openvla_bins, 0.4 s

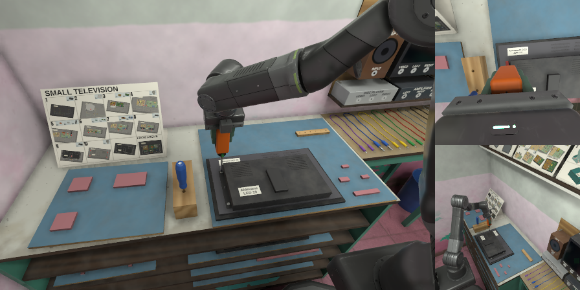R 14 -21 694, -4 61 79, 99 -11 13, 42. Base. Camera 637, 0 -75 -66

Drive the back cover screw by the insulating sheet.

128 128 128 128 128 128 74 128 128 128
